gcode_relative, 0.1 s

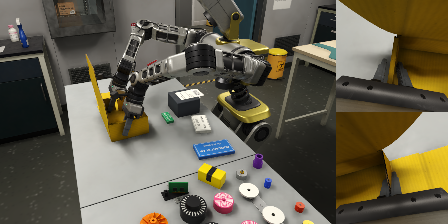R 563 -118 25, 45 0 -89, 0 -100 0, 2. L 541 113 40, 43 18 -89, 0 -98 -20, 27. Base. Camera 659 970 623, -28 -81 -51, -94 34 -2

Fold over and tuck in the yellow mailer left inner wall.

T1 G91 G1 X0.0 Y0.0 Z0.0 A0.0 B0.0 C0.0 S0.0
T2 G91 G1 X-0.6 Y0.1 Z-4.4 A0.4 B0.0 C-0.1 S26.5
